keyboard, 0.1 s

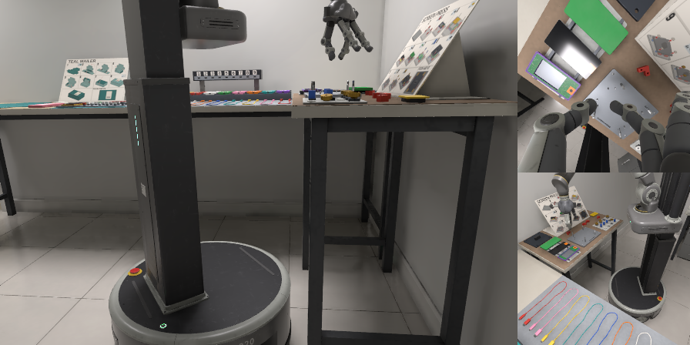R 288 -90 1331, 0 100 0, 56 1 -83, 22, tips 0 -24 176, 30 121 160, 0 21 178, -30 121 160. Base. Camera 909, -1 26 97, 100 2 0

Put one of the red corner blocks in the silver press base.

> d10 f7 s7 e7
